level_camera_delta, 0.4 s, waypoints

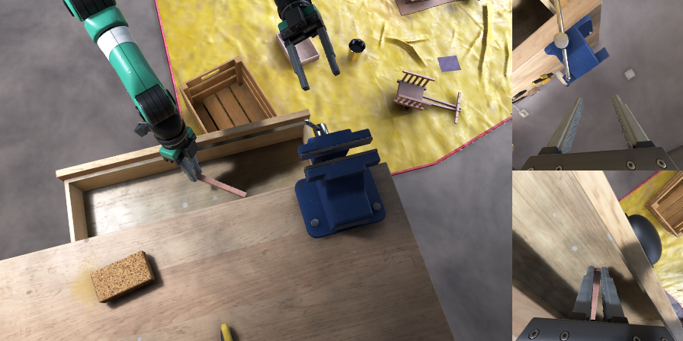R -169 941 309, 17 95 -27, 43 17 89, 12. L 105 677 415, 25 0 -97, 85 -48 22, 52. Base. Camera 1010, -2 95 32, 100 2 0

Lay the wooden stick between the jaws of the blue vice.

R535436468466453511488 L500500500 B500500500
